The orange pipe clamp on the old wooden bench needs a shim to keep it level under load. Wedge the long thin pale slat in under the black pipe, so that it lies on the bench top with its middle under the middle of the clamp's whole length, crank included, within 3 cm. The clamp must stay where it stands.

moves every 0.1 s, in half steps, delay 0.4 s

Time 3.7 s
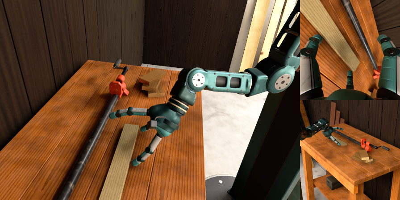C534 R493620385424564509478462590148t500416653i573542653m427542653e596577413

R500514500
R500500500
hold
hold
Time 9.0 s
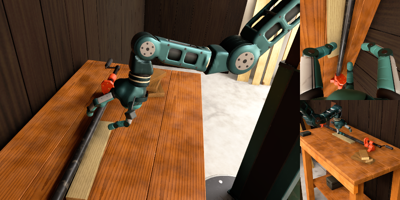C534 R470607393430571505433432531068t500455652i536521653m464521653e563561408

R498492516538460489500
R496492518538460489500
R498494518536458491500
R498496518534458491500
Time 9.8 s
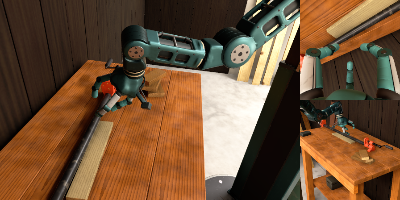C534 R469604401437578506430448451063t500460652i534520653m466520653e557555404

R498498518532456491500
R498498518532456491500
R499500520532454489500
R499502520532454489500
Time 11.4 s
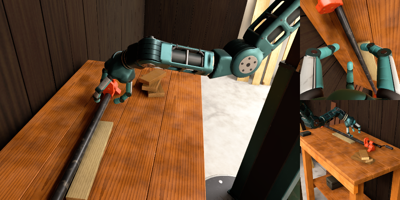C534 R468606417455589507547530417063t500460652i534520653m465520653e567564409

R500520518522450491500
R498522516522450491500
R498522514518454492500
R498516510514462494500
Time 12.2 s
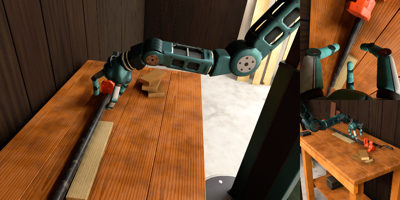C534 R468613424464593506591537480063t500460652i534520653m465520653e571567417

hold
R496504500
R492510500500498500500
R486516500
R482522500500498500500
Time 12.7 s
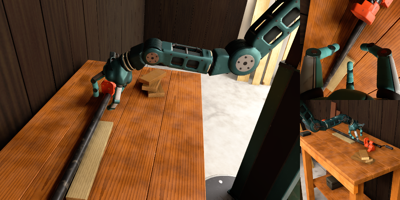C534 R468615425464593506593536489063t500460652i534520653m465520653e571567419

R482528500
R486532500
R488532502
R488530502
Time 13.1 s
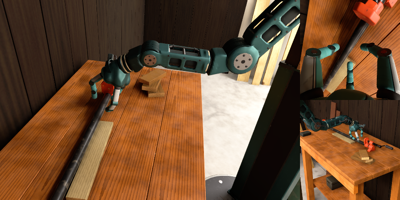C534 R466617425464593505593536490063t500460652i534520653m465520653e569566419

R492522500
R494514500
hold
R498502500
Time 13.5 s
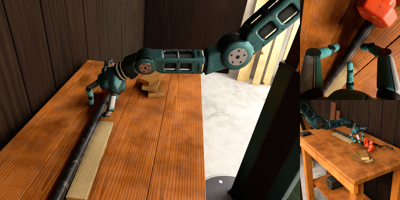C534 R463624425465593505593536490064t500460652i535520653m465520653e565563419

hold
hold
Rt500510500i491495500m510495500
Rt500513504i489494500m512493500
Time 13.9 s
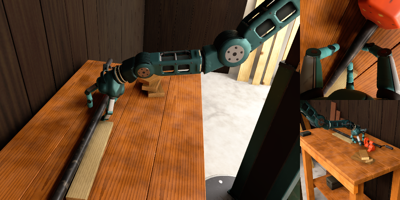C534 R462627425464593505593536490064t500460652i535520653m465520653e562561419

Rt500524496i489494500m501500500
Rt500532485i486492498m511494498
Rt500535479i485491497m514492497
Rt500532476i483490495m515491497
Rt500531475i483490493m516491496
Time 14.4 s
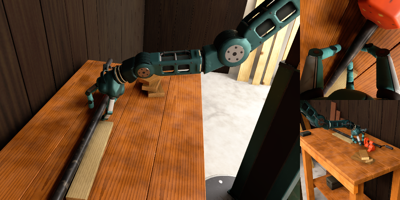C534 R462627425465593505593536490052t500467653i530517653m470517653e562561419

Rm517490494
Rt500530475i485492493m518490493
Rt500529475i487492494m519489492
hold
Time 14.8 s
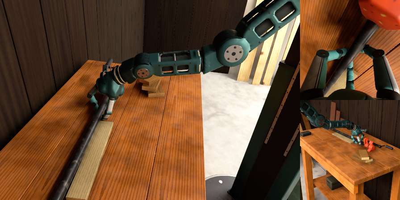C534 R461627425465594505593535490034t500483649i525514654m474515653e562560419

hold
R500488500502500502500
R500486500
R500478500504500502500
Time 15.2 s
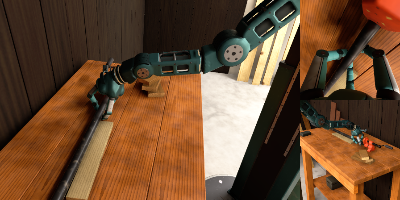C534 R462628425465594505593535490032t500485647i524514653m475515653e562560419

R500470500
R502462500504500502500
R506460500
R514452500502502500500
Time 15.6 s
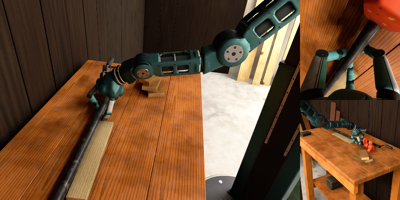C534 R462628425465594505593535490032t500485646i524514653m475515653e562560419

R516456498
R518464498500502500500
R526478499498504498500
R526480497498506498500
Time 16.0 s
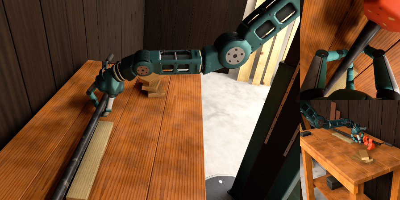C534 R462624425465593508593535491032t500485646i524514653m475515653e563562419

R528484497498506498500
R526486497498506498500
R522488497
R516492498498504500500
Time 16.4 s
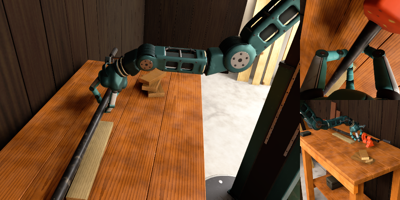C534 R465619425467594509593534490031t500486646i524514653m474515653e567565418

R510500498
R506506498
R502506500
R498502500498500500500
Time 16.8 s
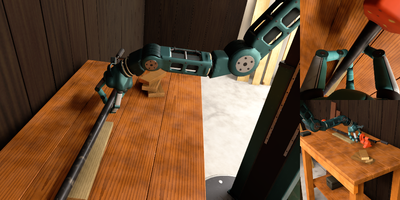C534 R470619424469595510594532487031t500486646i524514653m475515653e571567417

R496498500498498500500
R496494500
R498498500498498502500
R500502500
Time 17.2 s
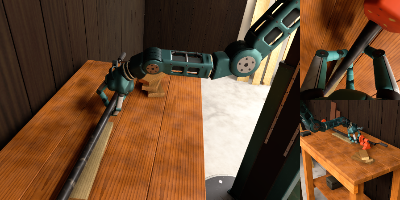C534 R471622424469595509594532485031t500486646i524514653m475515653e571567417

R504506500498500500500
R504506500
R504504498498500500500
R502502498
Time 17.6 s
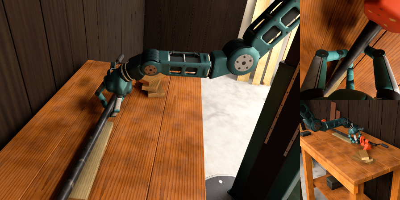C534 R469624424469595507594532486030t500486645i524514653m475514653e570566418

hold
hold
hold
hold
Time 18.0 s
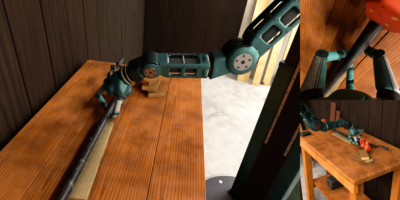C534 R469627424469595506594532486028t500487645i524514653m477514652e569566418

hold
R500494500
hold
R500494500
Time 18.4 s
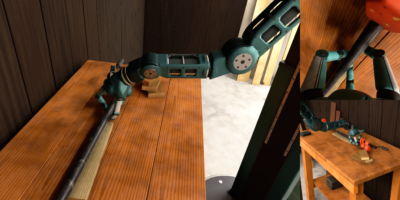C534 R469627424469595506594532486028t500487644i524514653m477513652e569566418

R500496498
R502496498
R502496498
hold
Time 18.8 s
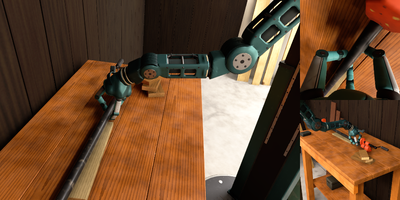C534 R469628424469595506594532486028t500487644i524514653m477513652e569565418

hold
R502502498t500521484i501500500m499500500
Rt500508495i500500501
Rt500499500i500500501
Rt500499500i501500500
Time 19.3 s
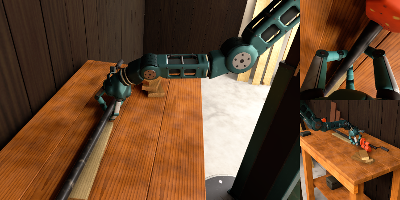C534 R469628424469595506594532486028t500487644i523514652m477513652e568565418

Rt500499499i502501500m499501500
R502502500t500500499i503502500m498501500
Rt500494501i507504500m493504500
Rt500481505i513507501m486508501
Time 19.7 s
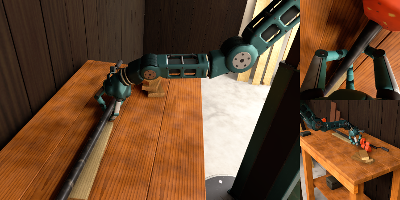C534 R468628424468595506594532486031t500484646i524514653m476514652e568565418

Rt500468506i520511500m479512500
Rt500477505i520511500m479512500
R502506500i516509499m482510499
Ri511506499m485509500
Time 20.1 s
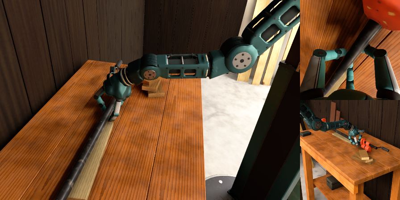C534 R469628424468595506594532486036t500480646i526515652m475515651e568565418

hold
R504506494i504502500m488507500
Ri501501501
R504504494i499499501m489507501
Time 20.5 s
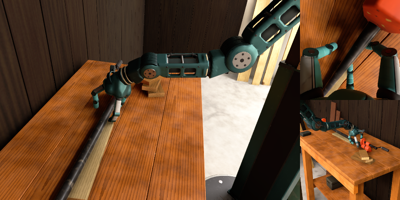C534 R468627425468595506594532486078t500454652i544526652m461523651e568565418

R506502494i497498501
R508494494i496498501
R512482494i494497501m491505501
R516466494i495497500
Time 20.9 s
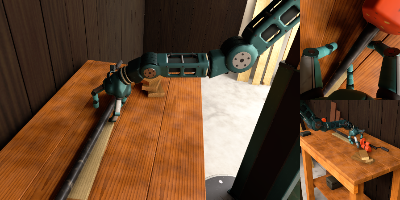C534 R468627425468595506594532487083t500454652i548528652m458524651e568565419

R522450493m496503500
R524438495m500500501
R528438497i499499500m508496500
R536446497m509495499
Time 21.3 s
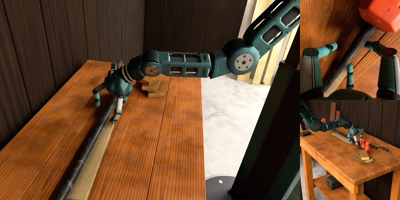C534 R471623424469595506594532486083t500454652i543525653m453527653e571567418

R546456495m507496499
R548470493
R544480493
R528490495
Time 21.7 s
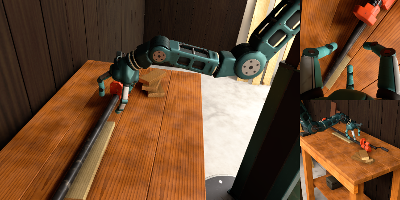C534 R476612423468595506594532486081t500454652i541524652m454526653e575569418

hold
hold
hold
hold
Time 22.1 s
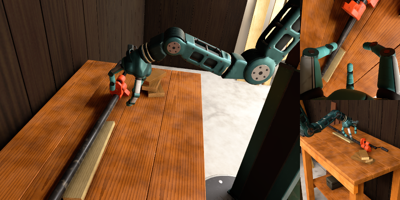C534 R485606422468595506594532486077t500454652i540523652m459524652e583573418

hold
R500500494500500504500
R498498486502500508500
R497498476502500512500
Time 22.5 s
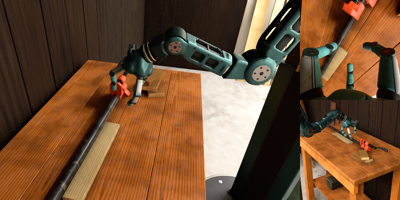C534 R485606422469595506594532486077t500454652i540523652m459524652e584573417

R495498468502500516500
R495500462503502520500
R493502456503502522500
R493502450505502524500
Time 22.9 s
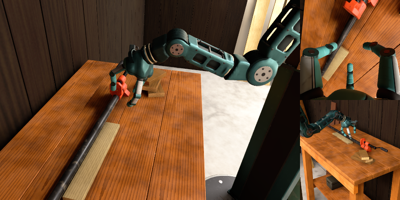C534 R485605420465593507592536486077t500454652i540523652m459524652e585574417

R493504446505502524500
R491510442503502526500
R491518442503500526500
R491526444503500524500
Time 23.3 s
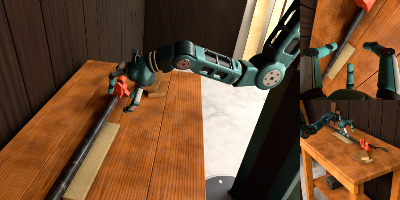C534 R483605412452587509586549486077t500454652i540523652m459524652e590575414

R491532448503502524500
R491534454503502522500
R493532462500500518500
R493528474500500514500
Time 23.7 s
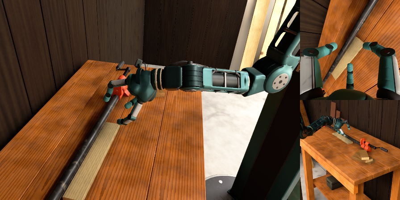C534 R481608400437577512576564487077t500454652i540523652m459524652e593576411

R496520484500500510500
R500510494
hold
R500500500
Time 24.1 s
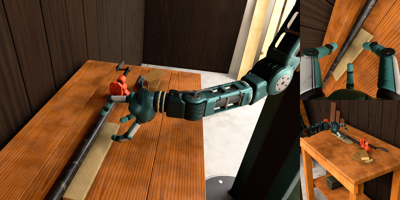C534 R479615391427567514566575488077t500454652i540523652m459524652e592575408

hold
R498502500
R498508500
R498516502
R498524502
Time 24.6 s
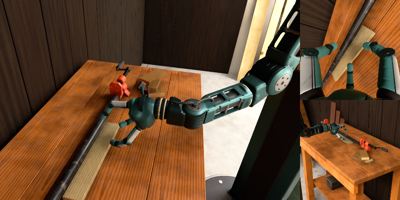C534 R479617389425564514563577488077t500454652i540523652m459524652e591575406

R498528502
R498524500
R498518500
R496510500
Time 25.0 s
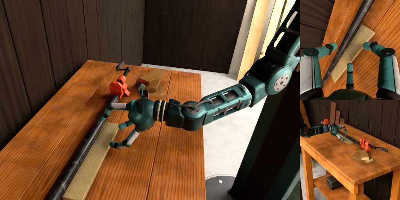C534 R478620390425564514563577488077t500454652i540523652m459524652e589574406

R496506502
R492502502
R490502502
R490500502
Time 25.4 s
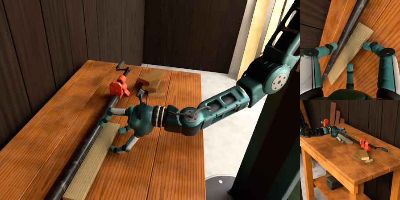C534 R478624390425564514563577488077t500454652i540523652m459524652e587574405

R490500502
R488498504500498500500m501499500
R484500504
R482500504500498500500
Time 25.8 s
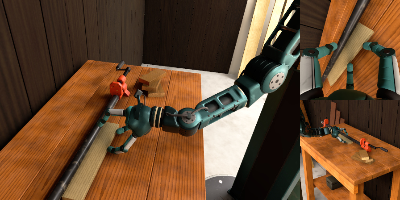C534 R476625390425564514563577488077t500454652i540523652m459524652e585573404

R480500507500498502500
R478500507500496502500m502499501
R476500507
R478500505
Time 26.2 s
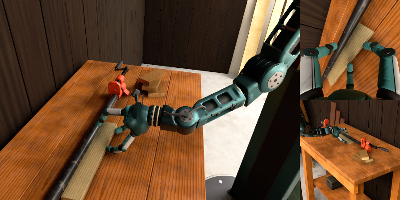C534 R475624390425565513564576489077t500454652i541524652m459524652e584572404

R482500504502500502500
hold
Rm503498501
R492500502
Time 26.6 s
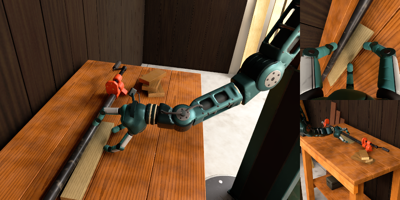C534 R472624391425565510564576491077t500454652i541523652m459524652e582571405

hold
R494500502t500502500i498499500
R500498502t500505500i496498500m505497500
R506494500m504497500
R508480500t500504500i496498500
R510464498i497498500m504497500
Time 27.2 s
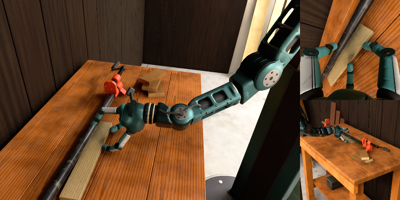C534 R471624391424565510564576492077t500454652i540523652m459524652e581571405

R508454498t500506499i493496499m507496499
R504452500t500513497i484491496m516491496
R500466506500500496500t500501500i498499500m502499500
R496478514498502492500t500495501i504502501m497502501
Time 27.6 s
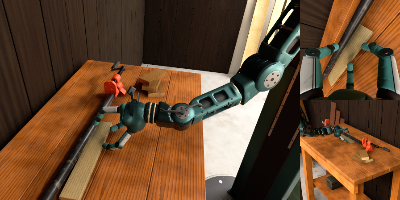C534 R472622392424564511564577491069t500459652i537521652m462522652e584572406

R495480524498502488500t500492502
R495476532500502486500i505503501
R495474540500504482500
R495474546497504480500
